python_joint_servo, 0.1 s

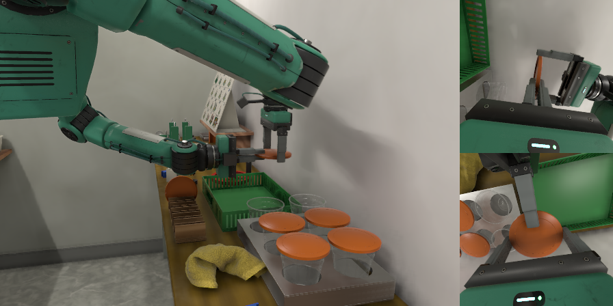R joints 69 -5 -79 56 65 -88 76, 650 118 211, 1 1 -100, 28 96 1, 102. L joints 22 39 -62 105 -63 -40 13, 611 130 209, 96 -29 0, 0 0 100, 6. Torso joints 818. Base. Camera 45 -685 452, 49 84 -23, 87 -50 0
right.servo_j([1.200, -0.089, -1.371, 0.984, 1.133, -1.538, 1.327])
right.gripper.move(0.102)
left.servo_j([0.380, 0.677, -1.086, 1.827, -1.101, -0.703, 0.230])
left.gripper.move(0.006)
torso.move(0.818)
base.move(0.000, 0.000, 0.000)

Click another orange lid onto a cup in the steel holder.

right.servo_j([1.200, -0.090, -1.371, 0.985, 1.134, -1.539, 1.328])
right.gripper.move(0.092)
left.servo_j([0.381, 0.676, -1.086, 1.825, -1.106, -0.703, 0.228])
left.gripper.move(0.026)
